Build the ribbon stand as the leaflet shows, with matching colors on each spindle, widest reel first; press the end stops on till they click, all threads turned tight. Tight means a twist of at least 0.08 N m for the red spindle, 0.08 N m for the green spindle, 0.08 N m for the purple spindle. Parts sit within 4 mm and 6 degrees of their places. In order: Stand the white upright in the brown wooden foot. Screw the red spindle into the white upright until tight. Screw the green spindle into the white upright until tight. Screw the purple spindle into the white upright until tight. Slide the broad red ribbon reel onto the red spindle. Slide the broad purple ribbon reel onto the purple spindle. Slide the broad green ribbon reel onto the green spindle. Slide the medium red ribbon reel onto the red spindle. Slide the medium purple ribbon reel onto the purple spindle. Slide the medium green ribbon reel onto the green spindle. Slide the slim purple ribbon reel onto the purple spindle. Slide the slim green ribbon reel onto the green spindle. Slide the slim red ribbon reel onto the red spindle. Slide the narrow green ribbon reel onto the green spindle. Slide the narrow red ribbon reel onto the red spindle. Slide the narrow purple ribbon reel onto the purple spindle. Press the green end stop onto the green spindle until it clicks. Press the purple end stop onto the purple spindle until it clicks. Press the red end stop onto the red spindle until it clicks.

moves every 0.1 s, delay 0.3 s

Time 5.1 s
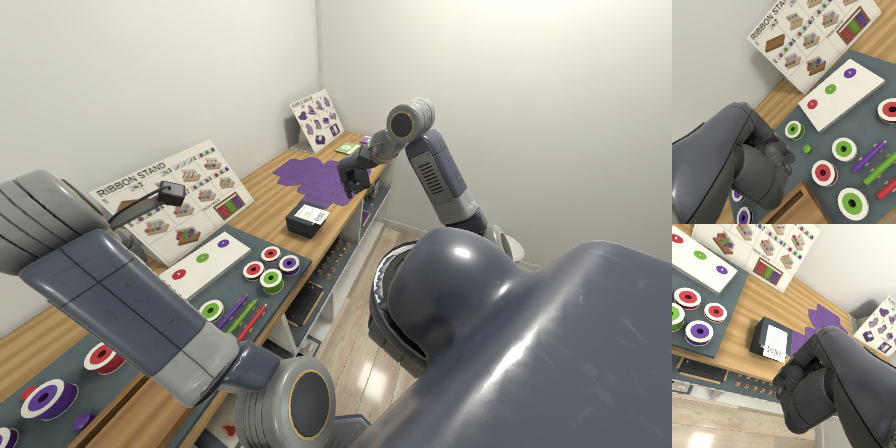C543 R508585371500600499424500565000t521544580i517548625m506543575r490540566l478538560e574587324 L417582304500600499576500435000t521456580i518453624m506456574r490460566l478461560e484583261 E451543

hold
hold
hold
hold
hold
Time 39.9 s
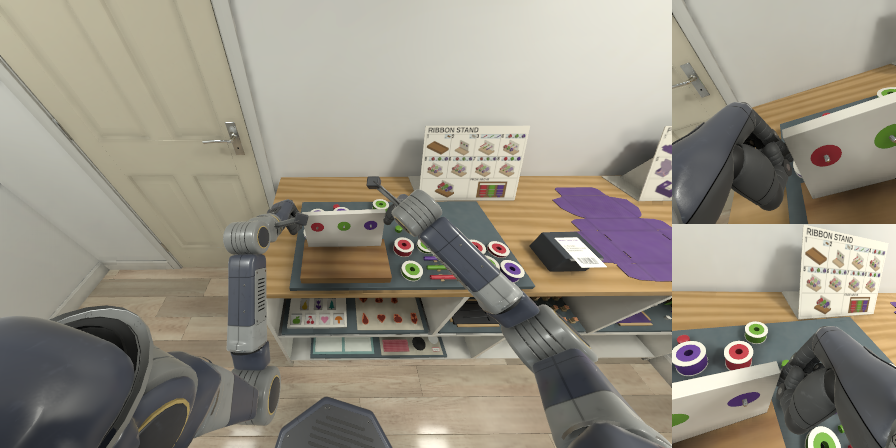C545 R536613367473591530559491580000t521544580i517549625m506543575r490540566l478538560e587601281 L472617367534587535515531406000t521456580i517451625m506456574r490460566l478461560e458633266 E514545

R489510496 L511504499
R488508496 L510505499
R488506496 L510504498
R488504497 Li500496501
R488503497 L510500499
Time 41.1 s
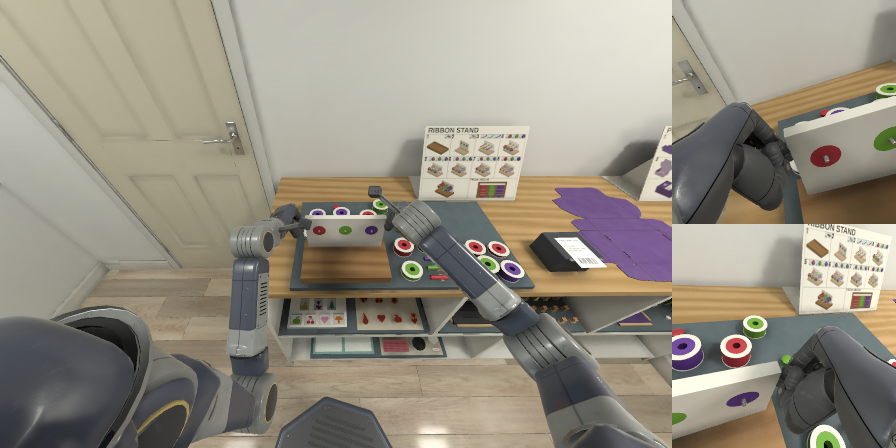C545 R537618367473591530559491580000t521544580i517549625m506543575r490540566l478538560e588603279 L473620367533588535515531406000t521456580i517450625m506456574r490460566l478461560e458634264 E514545

R510485498i504488493 L485494499i500496501
R510473499i499502501e508486506 L488487499i499500500
R508465499i498507504e508481510 L492480499i500502500
R507467499i499507504e505483510 L494472499e511494524
R505475499i499507503e502487508 L495468499
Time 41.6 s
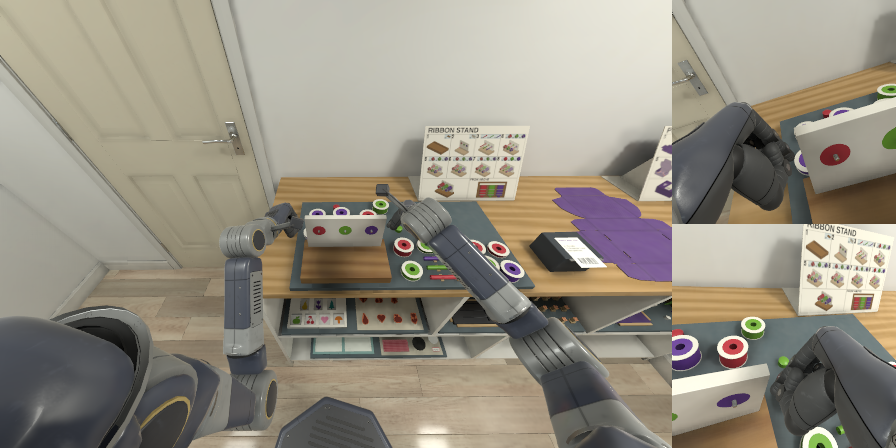C545 R541614367471591529557492582000t521543581i520534618m506543575r490540566l478538560e591601278 L469618366535587534514531406000t521456580i518450625m506456574r490460566l478461560e458633267 E514545

R502486499e501493504 L496473498
Ri499502501 L496480499
Ri499502501 L498489499
hold
hold
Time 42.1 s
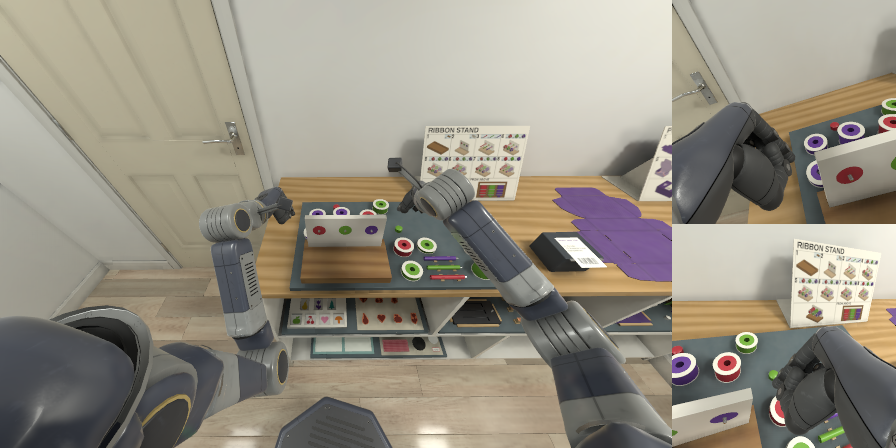C545 R543601367471591529557492582000t521544580i518546624m506543575r490540566l478538560e592595281 L466604366535587534514532406000t521456580i518452625m506456574r490460566l478461560e462629279 E514545

hold
hold
R501500499
hold
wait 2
Rt500500502i499504501
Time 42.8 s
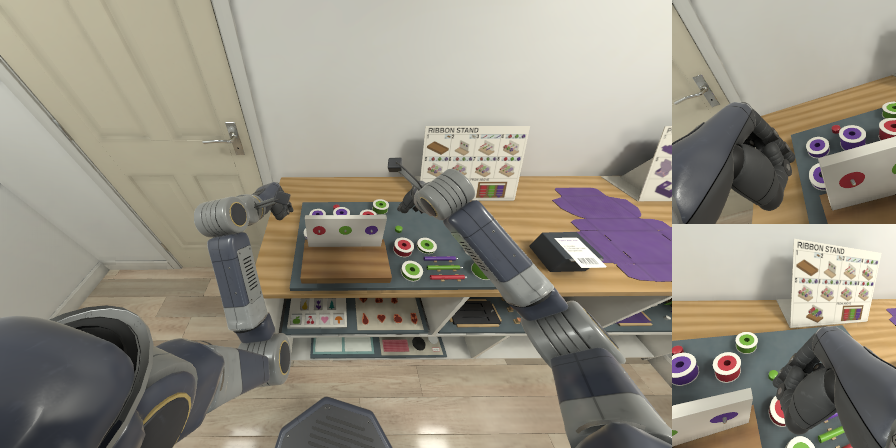C545 R544602367471591529557492582000t521544580i517547624m506543575r490540566l478538560e593595281 L466603366535587534513531406000t521456580i518452625m506456574r490460566l478461560e462629280 E514545

Rt499498517i498518504m500501511
Rt496482538i501538505m499511532
Rt494454540i505550500m499540546l501501500
Rt496451524i506537498m501559536
Rt498465505i505519497m502549516
Rt499484498i503513497m501523502
Rt499493498m500508499
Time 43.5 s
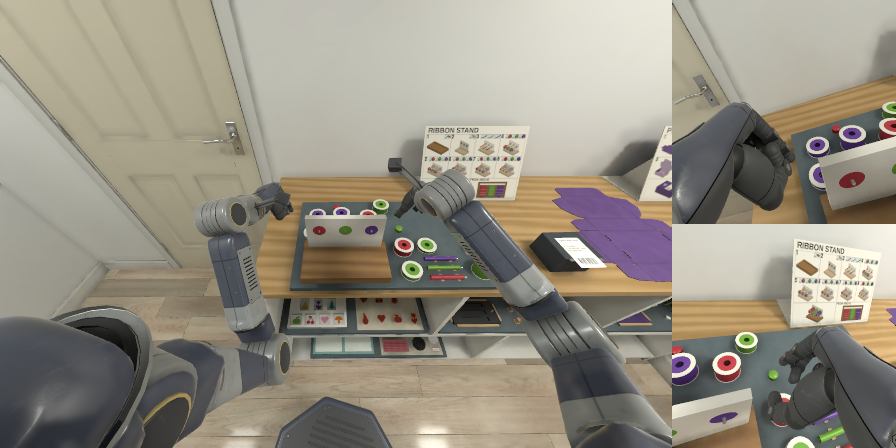C545 R544602367471591529557492582049t516514624i519588628m505568618r490540566l478539560e593595281 L466603366535587534513531406000t521456580i518452625m506456574r490460566l478461560e462629280 E514545

Rt500496499
hold
R503502497500499499500t500510501i500494500m500493500 L503497500502500500500
R512508492498495497500t500512501i500488500m500487500 L510489504505500501500
R522514487495490495500t500513501i500488500m500487500 L517482509509499502500
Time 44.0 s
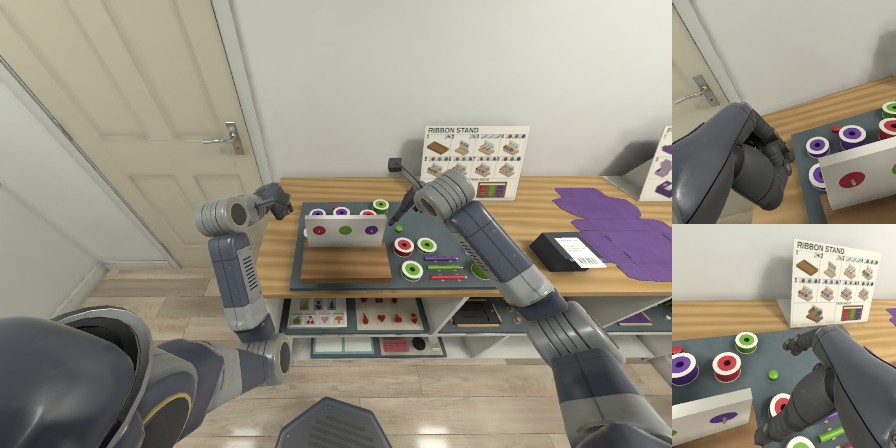C545 R544602367471591529557492582096t515488623i523604625m506606625r490540566l479539560e593595281 L466603366535587534513531406000t521456580i518452625m506456574r490460566l478461560e462629280 E514545

R530520483494487493500t500512500i501488500m500488500 L524478514514499501500
R534524480494485492500t500513500i500487500m500488500e522507472 L528478517517499501500
R535525478494484492500t500512500i500488500m500488500e522506469 L527482518518498501500
R535525478494484491500t500511500i500488500m500488500e518506469 L526486518518498500500
R535527478495484491500t500510500i500488500m500488500e514507469 L524491518519498500500
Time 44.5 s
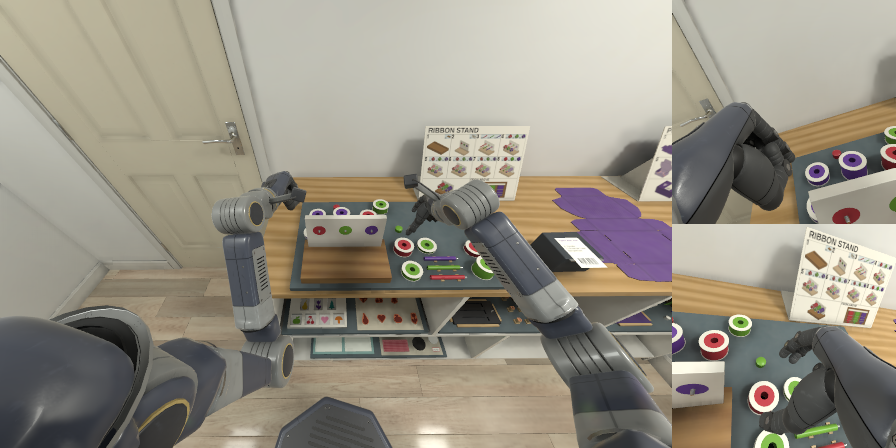C545 R556611360477596516540494592063t515508624i524585625m506587625r490540566l479539560e601599270 L476593374533579551513550414000t521456580i518452625m506456574r490460566l478461560e464629279 E514545

R535528477495484490500t500509500i500488500m500488500e513507468 L522496518519499501500
R534528477496485490500t500509500i500495500m500493500e510506469 L522499517519500502500
R530526479497487490500t500503500i500496500m500495500e508506472 L521502516518502503500
R523521483498490492500t500504500m500497500e505504479 L518505514517504505500
R514513489499493495500t500502500m500499500 L513507511515506507500
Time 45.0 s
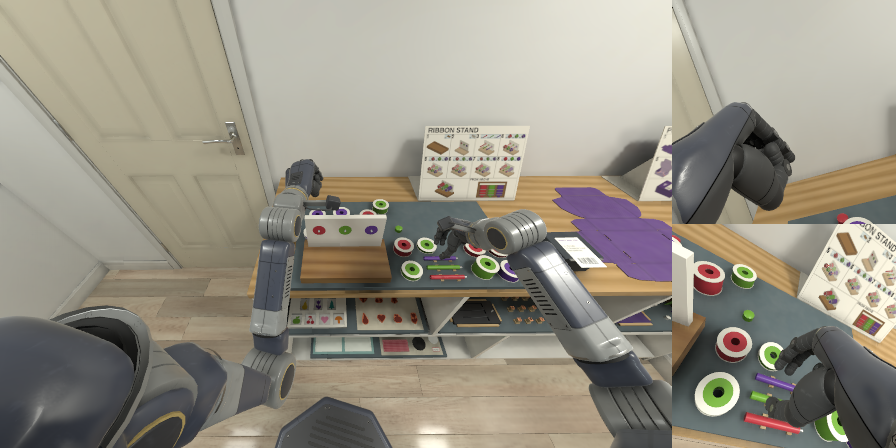C545 R575625348490599503512498599032t515522625i524568625m506569625r490540566l479539560e608602256 L488588384530560574514574434000t521456580i518452625m506456574r490460566l478461560e465630274 E514545

R506505494500497497500t501509498i500496499m500496499r500501498l500500499 L507508506511510509500
R500501498500499499500t500501500i500499500m500499500r499500500l501500500 L501510503507511510500
Rt499500500i500501500 L496510499503512511500e466499509
Rt499498501r500500501 L495508496500513511500
Rm500501500 L494506493499514510500
